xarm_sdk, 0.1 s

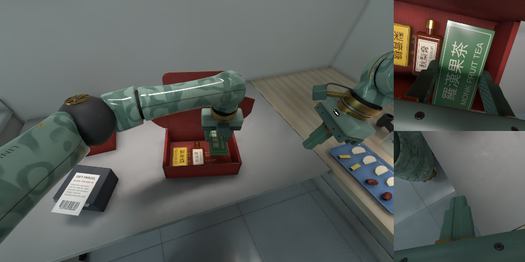R 421 -296 192, 0 26 -97, 100 -1 0, 0. L 505 -68 117, 13 2 -99, 3 -100 -2, 55. Base. Head 0 48. Camera 147 -1 547, 67 0 -74, 0 -100 0
right.set_servo_cartesian([420.8, -296.5, 192.2, 179.8, -14.8, 89.7])
right.set_gripper_position(0)
left.set_servo_cartesian([504.9, -68.1, 116.8, -179.0, -7.5, 1.3])
left.set_gripper_position(426)
base.move(0.0, 0.0, 0.0)
head.move(0.0, 47.9)

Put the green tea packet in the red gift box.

right.set_servo_cartesian([420.7, -295.9, 192.4, 179.8, -14.9, 89.7])
left.set_servo_cartesian([505.3, -77.3, 112.2, -179.6, -7.9, 2.6])
left.set_gripper_position(410)
